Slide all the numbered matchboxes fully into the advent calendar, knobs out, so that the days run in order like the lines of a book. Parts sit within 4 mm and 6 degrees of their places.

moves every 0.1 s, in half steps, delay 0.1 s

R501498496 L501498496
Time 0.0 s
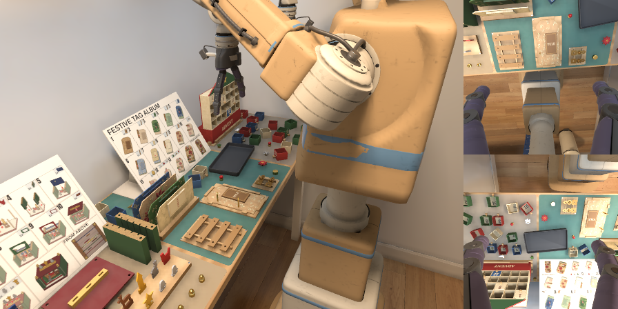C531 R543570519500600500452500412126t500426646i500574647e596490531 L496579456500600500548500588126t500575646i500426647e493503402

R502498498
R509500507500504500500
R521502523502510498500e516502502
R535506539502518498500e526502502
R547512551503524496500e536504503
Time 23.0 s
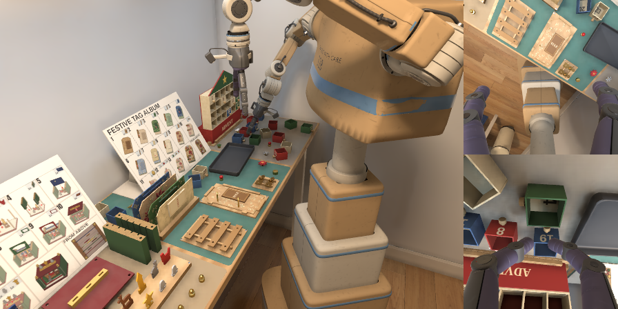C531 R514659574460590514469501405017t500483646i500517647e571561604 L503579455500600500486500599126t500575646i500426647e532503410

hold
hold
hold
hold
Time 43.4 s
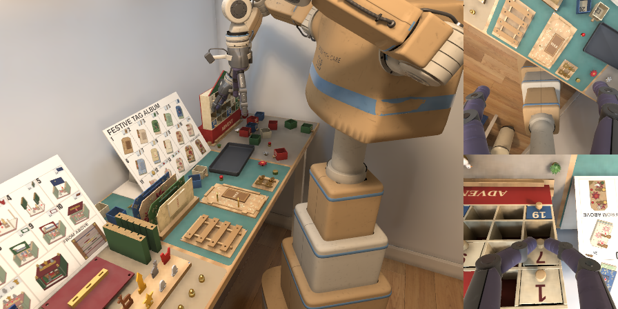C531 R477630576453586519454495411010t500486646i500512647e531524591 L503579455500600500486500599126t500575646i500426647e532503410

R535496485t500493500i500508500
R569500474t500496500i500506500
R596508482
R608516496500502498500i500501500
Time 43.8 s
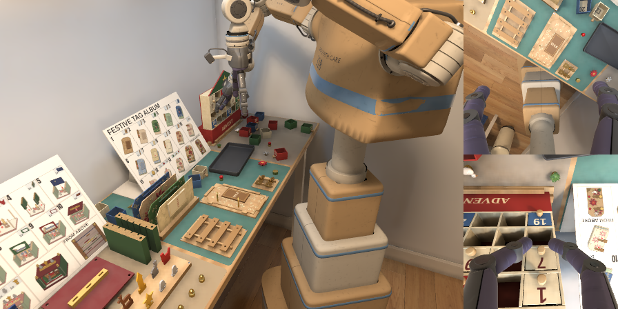C531 R486630573453586519454495411022t500480646i500519647e535526595 L503579455500600500486500599126t500575646i500426647e532503410

R600518509
R591518511500502498500e580540544
R586522509498502498500e555508522
R590522509499500496500e525488506
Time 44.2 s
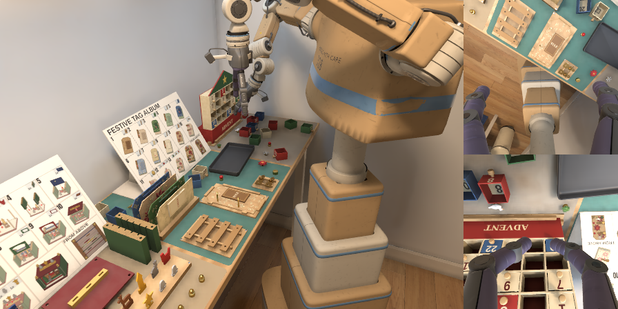C531 R506634575454587519453495412023t500480646i500520647e550532603 L503579456500600500486500599126t500575646i500426647e532503410

R597522514501502496500e529496508
R603524517e534524515
R606524522500502498500e547550513
R610524524502502498500
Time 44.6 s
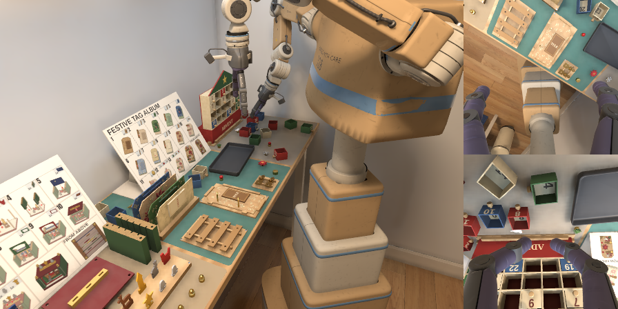C531 R528641578458589519452496412023t500480646i500520647e557536605 L503579455500600500486500599126t500575646i500426647e532503410

R610526520502502498500
R616528521
R614526519502502500500
R612526519502502498500
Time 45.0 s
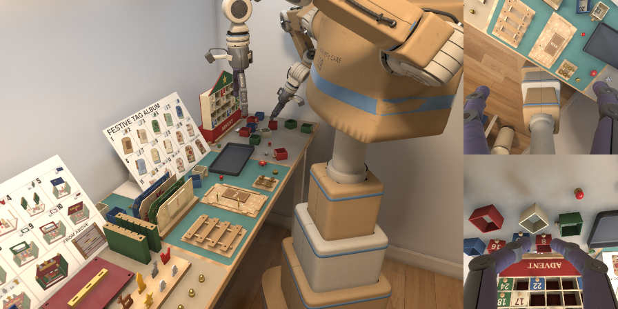C531 R549646582459589520451497413023t500480646i500520647e569548606 L503579455500600500486500599126t500575646i500426647e532503410

R612528519502502498500
R616528519502502498500
R617526517501504496500
R613526517
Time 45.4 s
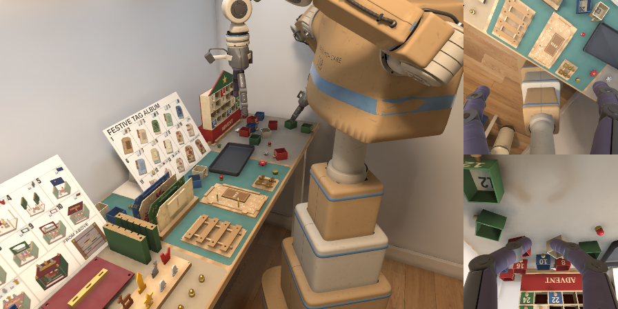C531 R572652587461590521450498413023t500480646i500520647e581556605 L503579455500600500486500599126t500575646i500426647e532503410

R613526517501502496500
R597522516
R575516511501502496500
R544508506
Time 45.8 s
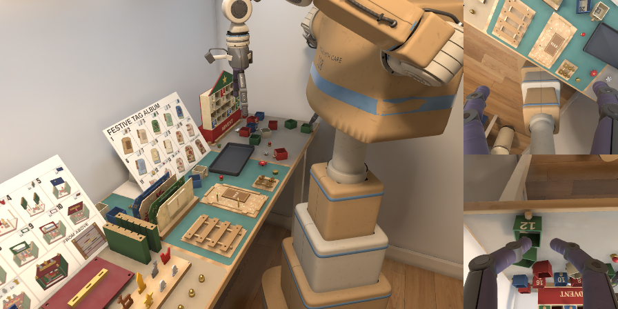C531 R593658591463590521449499414023t500480646i500520647e592561601 L503579455500600500486500599126t500575646i500426647e532503410

R520502501
hold
hold
hold
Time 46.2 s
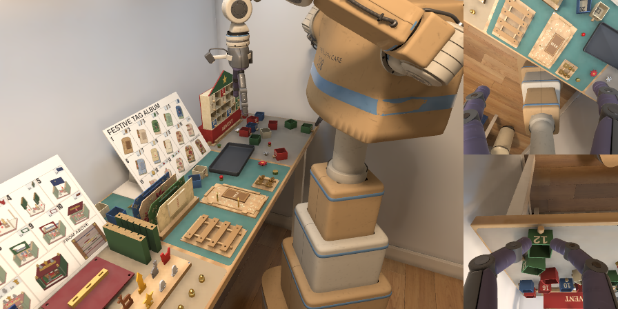C531 R597659591464591521448500414023t500480646i500520647e593561601 L503579455500600500486500599126t500575646i500426647e532503410

hold
hold
R500500500
hold
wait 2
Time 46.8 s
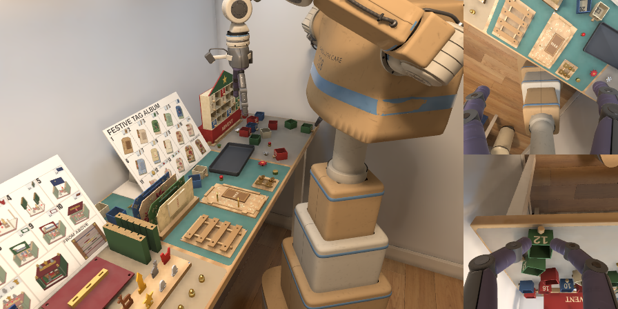C531 R597659591464591521448500414023t500480646i500520647e593561601 L503579455500600500486500599126t500575646i500426647e532503410

R492524503502500500500
R483550508
R480552509
R487534506500500500500t500506500i500494500
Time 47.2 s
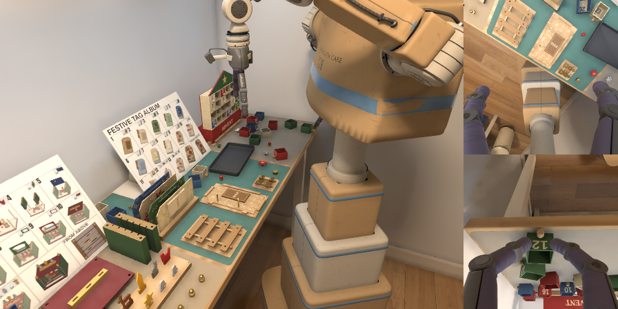C531 R594666593464590522448500414023t500480646i500520647e593565600 L503579455500600500486500599126t500575646i500426647e532503410

R493518503
R500508500t500506500i500493500
Rt500506499i500493499
R502498498t500506500i500494500
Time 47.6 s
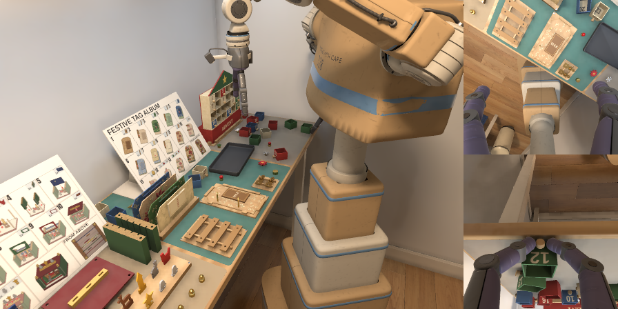C531 R593670593463590522448500414011t500487646i500514647e593566599 L503579455500600500486500599126t500575646i500426647e532503410

Rt500501500i500498499
Rt500503498i500493497
Rt500506496i500488494
R502492498i500489495
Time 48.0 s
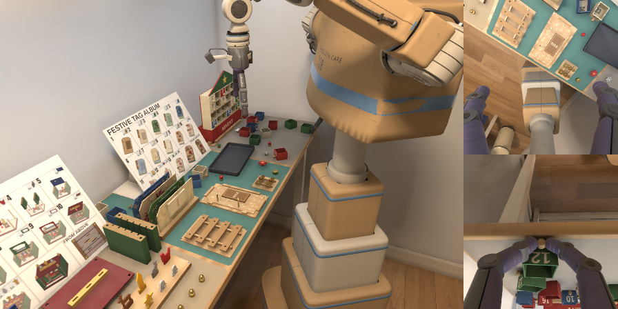C531 R593670593464591522448500414008t500488646i500512647e593566599 L503579455500600500486500599126t500575646i500426647e532503410

R502462498t500505498i500493497
R496430501t500503499i500495499
R472414510502498502500
R444418520t500504499i500494498
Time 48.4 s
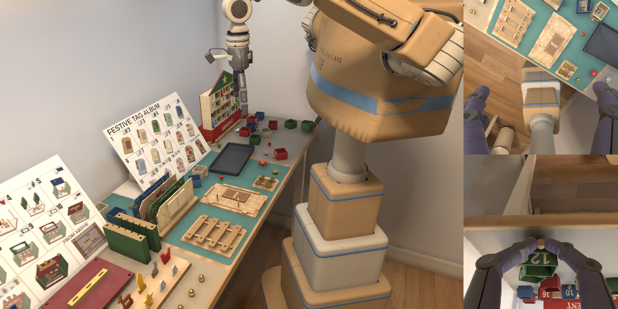C531 R590658595464591522449501414008t500488646i500512647e588559603 L503579455500600500486500599126t500575646i500426647e532503410

R423434531501496504500t500505498i500492497
R408450537501496504500
R401456540501496506500i500493497
R399454540501496506500t500503499i500495498
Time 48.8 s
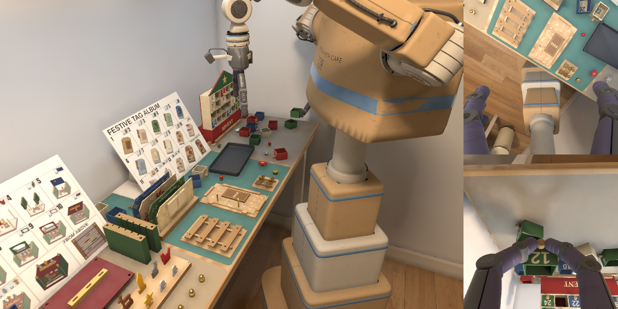C531 R575648601462590522450501413007t500488646i500512647e571546607 L503579455500600500486500599126t500575646i500426647e532503410

R403456538501496504500
R403456540501496504500e421424484
R403456540501496504500
R401454542501496504500
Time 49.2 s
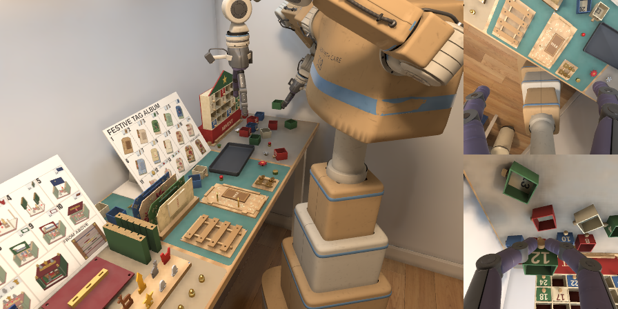C531 R553640610458588522453500412008t500488646i500512647e554531604 L503579455500600500486500599126t500575646i500426647e532503410

R403458540502496502500
R399458540501496504500
R401466542502496502500
R405476543e458470470
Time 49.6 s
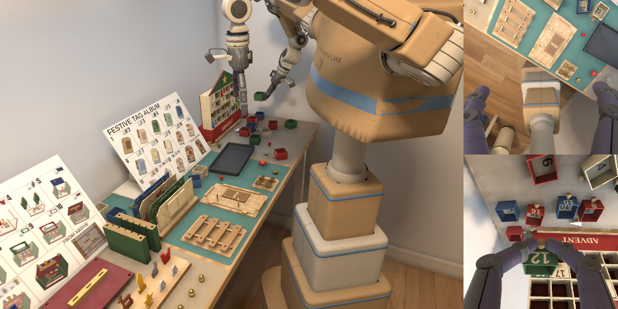C531 R532632619456587522455499411008t500488646i500512647e543519597 L503579455500600500486500599126t500575646i500426647e532503410

R420486537e467486477
R444492526e480496487
R472494514
hold
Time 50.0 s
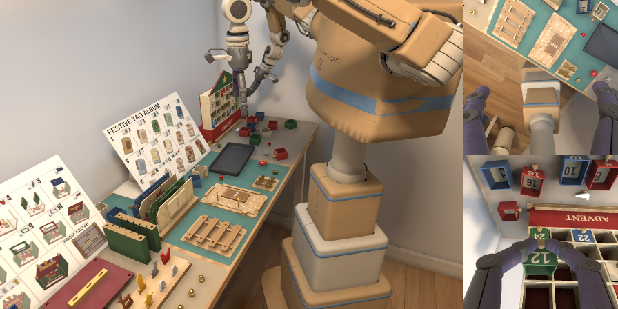C531 R516630626456587521456500410008t500488646i500512647e538516594 L503579455500600500486500599126t500575646i500426647e532503410

R502496498
hold
hold
hold
hold
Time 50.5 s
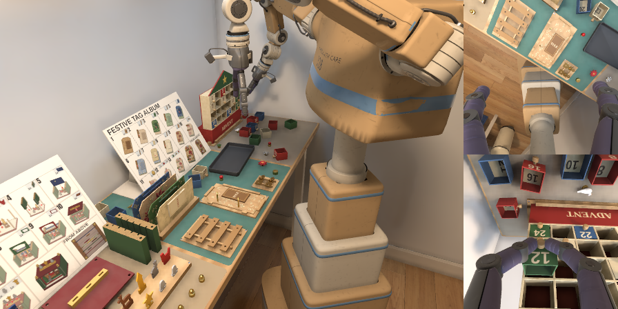C531 R516630626456587522456500410008t500488646i500512647e538516593 L503579455500600500486500599126t500575646i500426647e532503410

R505496497
hold
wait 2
R500496500500498502500
R495494503500496502500
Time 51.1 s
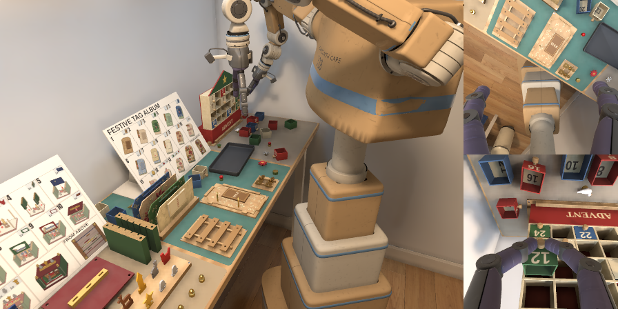C531 R516630626456587522456500410008t500488646i500512647e539517594 L503579455500600500486500599126t500575646i500426647e532503410

R489494506
R485494508
hold
R498496500
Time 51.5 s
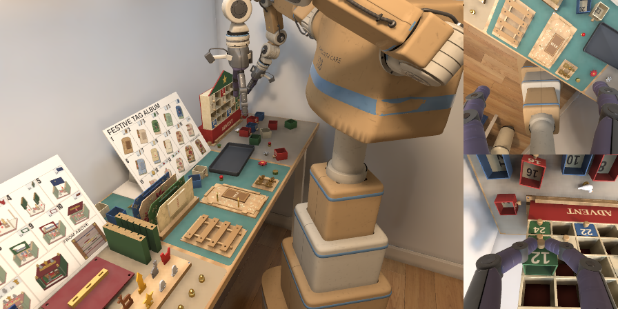C531 R513629628455587521458499409008t500488646i500512647e539517594 L503579455500600500486500599126t500575646i500426647e532503410

hold
hold
R485496508
R467498515
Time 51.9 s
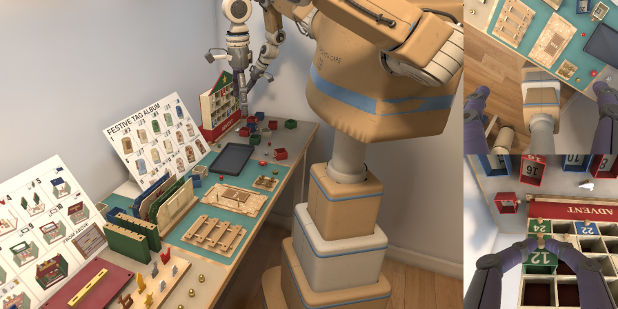C531 R512629628455587521457499410008t500488646i500512647e538517594 L503579455500600500486500599126t500575646i500426647e532503410

R461498518
R467496515t500503499i500496499
R480494509t500501500i500499500
R491494505t500499500i500501500
